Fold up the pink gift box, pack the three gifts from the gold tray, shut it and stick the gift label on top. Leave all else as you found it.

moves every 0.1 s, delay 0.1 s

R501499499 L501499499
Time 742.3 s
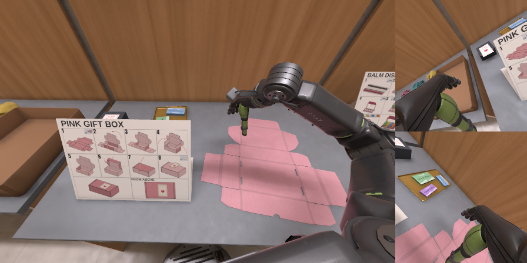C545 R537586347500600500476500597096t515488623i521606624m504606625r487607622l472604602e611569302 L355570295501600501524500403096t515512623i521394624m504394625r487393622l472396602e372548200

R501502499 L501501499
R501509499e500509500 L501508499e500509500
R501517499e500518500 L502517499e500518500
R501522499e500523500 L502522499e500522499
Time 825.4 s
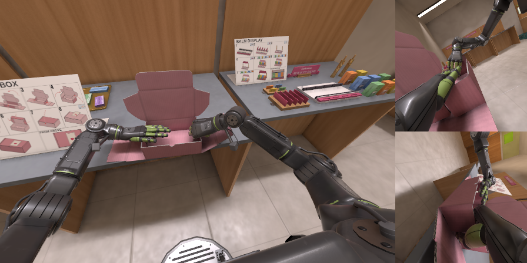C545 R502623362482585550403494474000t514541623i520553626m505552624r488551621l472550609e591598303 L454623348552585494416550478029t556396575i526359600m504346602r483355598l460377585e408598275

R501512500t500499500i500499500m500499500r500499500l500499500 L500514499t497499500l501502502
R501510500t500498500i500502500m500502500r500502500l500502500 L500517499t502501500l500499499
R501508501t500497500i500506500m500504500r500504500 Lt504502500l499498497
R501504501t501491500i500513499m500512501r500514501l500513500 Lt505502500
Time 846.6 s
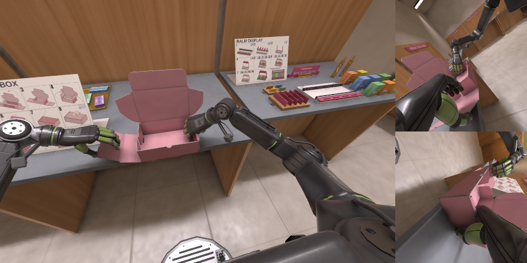C545 R500623367493585552406511469002t521549622i520568624m504566624r488564621l472566609e584594310 L424601331533593512412536468054t516489624i521420625m504420625r488419622l472417609e384590250

L533470515497500507500t499496500
L537475515497500508500
L539480515498500508500t499496500
L541486513498500507500
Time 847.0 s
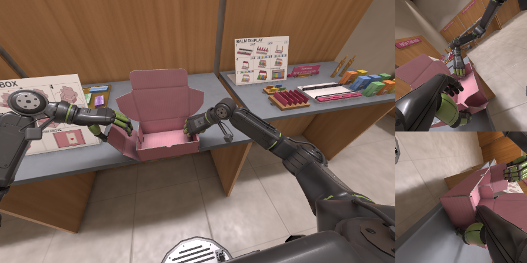C545 R500623367493585552406511469002t521549622i520568624m504566624r488564621l472566609e583594310 L439590337522597508409523466052t515487625i521420625m504420625r488419622l472417609e388584264

L540491511497500507500
L535496509498500506500
L523494506499500504500e510491515
L503485501e500488506
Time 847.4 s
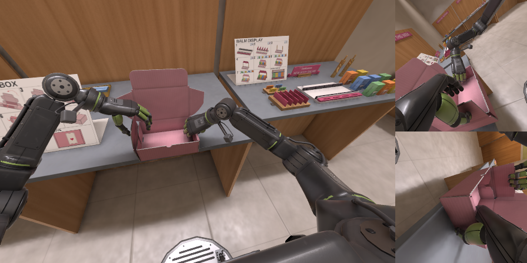C545 R499623367492585552406511469002t521549622i520568624m504566624r488564621l472566609e583594309 L453587341513599504407513466051t514486625i521420625m504420625r488419622l472417609e395580273

L483479497501501500500
L467483494503502498500
L458490495505503498500
L454497495506503498500
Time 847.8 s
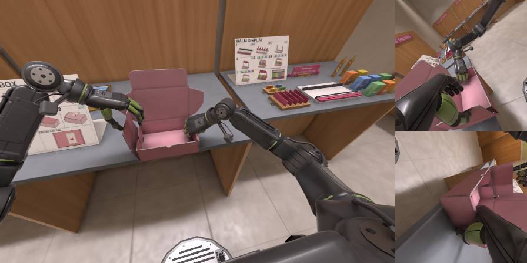C545 R499623367493585553406511469002t521549622i520568624m504566624r488564621l472566609e583594310 L438581339515598509406517469050t514485624i521420625m504420625r488419622l472417609e390577270

Rt499528483r500499500l500501500 L453501496506504498500t500501500
L452503496506504498500t501502500
L453505496507503498500
L453510496507503497500
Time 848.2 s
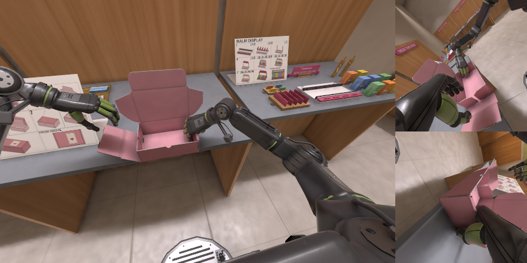C545 R500623367493585553406511469002t520549622i520568624m504566624r487565621l472567609e583594310 L417583338520596518406524476051t515486624i521420625m504420625r488419622l472417609e385577262

L455514497506503496500
R503509499 L458518498506502496500
L464518498506501496500
L472516498505500497500
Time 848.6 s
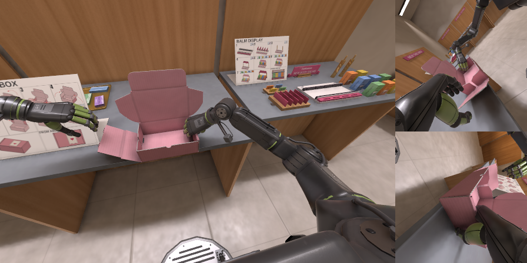C545 R500623367493585553406512469002t520549622i520568624m504566624r487565621l472567609e584594310 L400591337527593526407532481052t515486624i521420625m504420625r488419622l472417609e383579257

L482511498503500499500
L492505499
L499500500500500500500
hold
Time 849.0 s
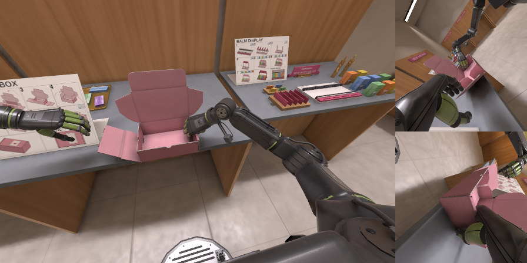C545 R500623367493585553406512469002t520549622i520568624m504566624r487565621l472567609e584594310 L396593337528592528408534482052t515486624i521420625m504420625r488419622l472417609e382580256

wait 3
L502498500
hold
L502498500
hold
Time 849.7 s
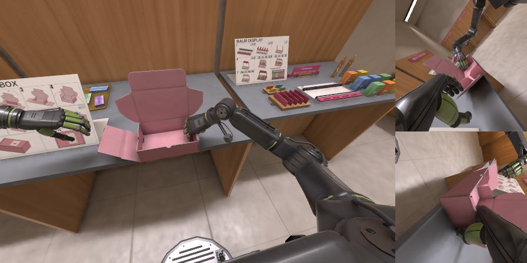C545 R500623367493585553406512469002t520549622i520568624m504566624r487565621l472567609e584594310 L397593337528592528408534482052t515486624i521420625m504420625r488419622l472417609e382580256

hold
L500512503500501499500
L499526507500503499500
Rm500494498r501500500 L499534509501503498500
L502532510501503498500
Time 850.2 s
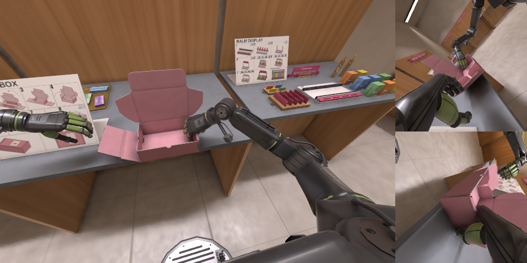C545 R500623367493585553406512469003t520549622i520568624m504566624r488565621l472567609e584594310 L396602340531591527408536485052t515486624i521420625m504420625r488419622l472417609e385582259

L514521509e507506507
Rr500498500 L526506509e504507501
L533494508502500500500e503508499
L535488507503501499500
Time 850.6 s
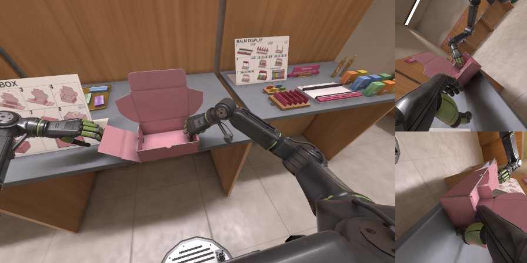C545 R500623367493585553406512469003t520549622i520568624m504566624r488565622l472567609e584594310 L405607344532590528408537487051t515486624i521420625m504420625r488419622l472417609e388585261

Rr499501500 L534483507503501498500
L534483507503501498500
L534483508504500498500
Rm500494499r500497499 L534484508505500499500
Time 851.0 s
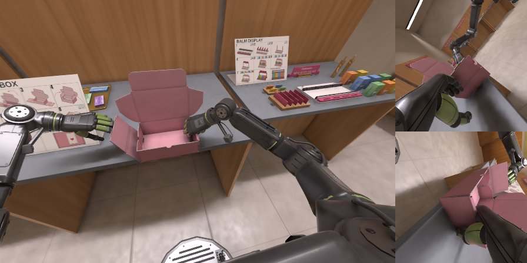C545 R500623367493585552406511469003t520550622i520568624m504566624r487566622l472567609e583594309 L420600347535588532409540490051t515486624i521420625m504420625r488419622l472417609e390588262

L535486507506500501500
L536489507508500502500
L533496508508500503500
L530502508507499505500m500499500
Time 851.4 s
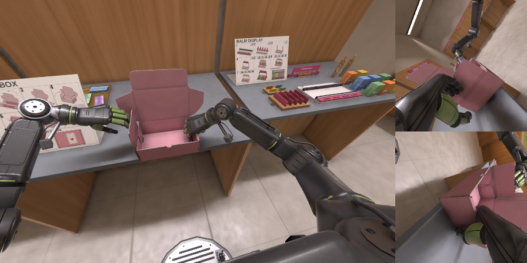C545 R500623367493585553406511469003t520550622i520568624m503566624r487565621l472567609e584594309 L434596351532585541408538494051t515486624i521420625m504421625r488419622l472417609e393591264

L526508508506498506500
L523513507505498506500i500495501e504505501
L519518505502498507500i500493501
L513520504501497507500i500492501
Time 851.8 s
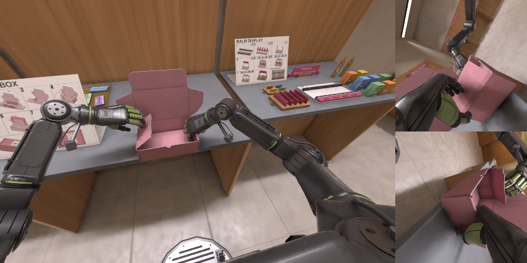C545 R500623367493585553406512469003t520549622i520568624m503566624r487564621l472567609e584594310 L442599354525584548405531494050t515486624i521424625m504420625r488419622l472417609e395593265

R503509499499500499500 L508520503499497507500i500494500
L503518501498497506500i500496500
L501511500498498504500
Li501500500
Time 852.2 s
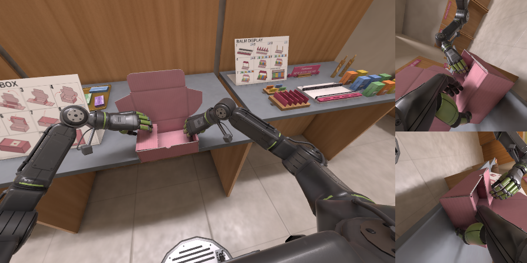C545 R500623367494585553405512470003t520549622i520568624m503566624r487565621l472567609e583594310 L445607355515587547403522489053t515487624i520417625m504420625r488419622l472417609e396595264

hold
Li501501500
L500501500t500495500i500504500m500505500r500505500l500504500
L499505500496499500500i500505500
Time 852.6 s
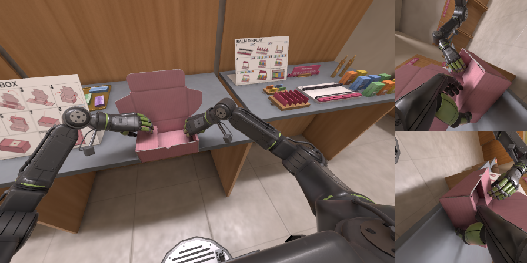C545 R500623367494585553405512470003t520549622i520568624m503566625r487565621l472567609e583594310 L445608355514587547403521489052t515486625i521417625m504421625r488420622l472418609e396595264

L498511499492499500500m500505500r500505500l500504500
L498514498491500500500t500496500i501500500m500505500r500505500l500504500
L499515498491500500500t500496500i500499500m500500501r500505500l500504500
L499515497491500501500t500496500m500499500r500506500l500504500
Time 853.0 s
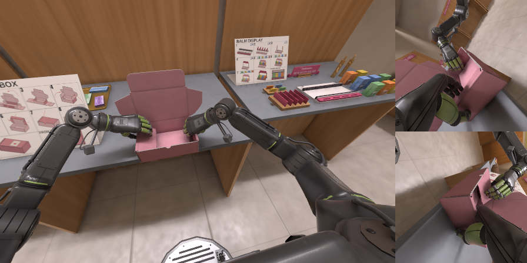C545 R499623367494585553405512470003t520549622i520568624m503566625r487565621l472567609e583594310 L444614354514592535403521486043t515480625i521418625m504425625r488427622l472424609e397594266

L498514497492500501500t500496500r500506500l500505500
L498512498495500502500t500496500r500506500l500505500
L498509499498501503500t500496500r500500499l500505500
L497506499t499496500l501505500
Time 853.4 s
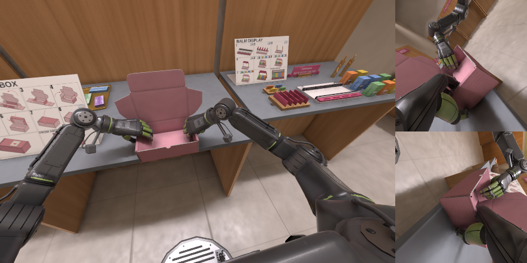C545 R499623367494585553405512470003t520549622i520568624m503566625r487565621l472567609e583594310 L443619353512595528403517485040t516476625i521418625m504424625r487431622l472430609e398594268

L497505499500500502500t499496500r500499500l501505500
L497503499500500502500t500496500r500500501l500506500
L498502499499500503500t500496500r501500500l500503500
L498501500499500503500t500496500l500499500
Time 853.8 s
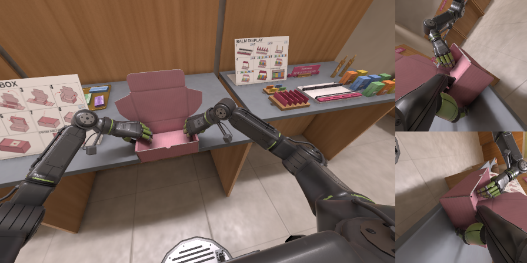C545 R499623367494585553405512470003t520549622i520568624m503566625r487565621l472567609e583594310 L442620353510595528402515485036t515471625i521418625m504424625r487428622l472434610e398594267

L498500500t500496500l501499500
L497500499500500502500t500496500
L497499499499501502500t500496500r499500500
R504509499 L497499499496501499500t500496500
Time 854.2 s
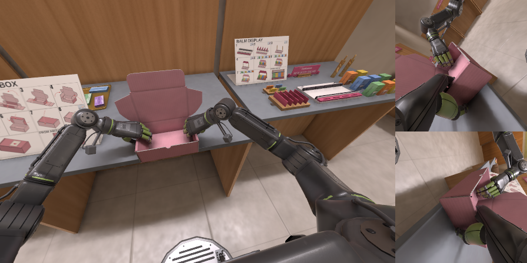C545 R499623367494585553405512470003t520549622i520568624m503566625r487565621l472567609e583594310 L440620352507596527402511486031t515466625i521418625m504423625r488426622l472432610e397593268

R505509499 L497499498494500495500t500496500
L497499499498500495500t500496500m500501500r500501500
R506509500 L496499500504501497500t500496500m500501500l500502499
R507509500 L496499500509501497500t500496500r501501500l500502499
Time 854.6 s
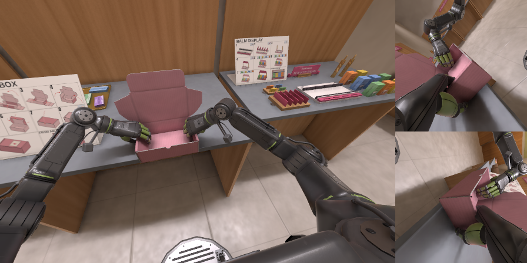C545 R500623367494585552405512470003t520550622i520568624m503567625r487565621l472567609e583594310 L440620352513596525402516488027t515461625i521418625m504421626r487425622l472429610e398593268

R507509500 L495499501511501496500t500496500l500501499
L496498501507500497500t500495498i500503500m500503499l501495500
L497498501503499499500t501483492i500511499m500508498r500504499
Lt503473485i500519497m500512497r500506498l501498500
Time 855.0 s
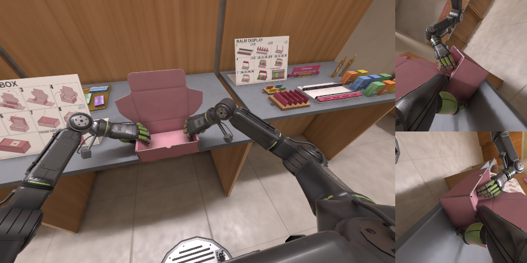C545 R500623367493585552405512469003t520550622i520568624m503567625r487565621l472567609e584594310 L440620353517592534403521491024t516458624i521418625m504420626r488423622l473425609e397596265

Lt503471484i500520497m500513497r500508498
Rt501528483m501493497 Lm500513497
L498498500503500499500t503473485
L497498501508500499500
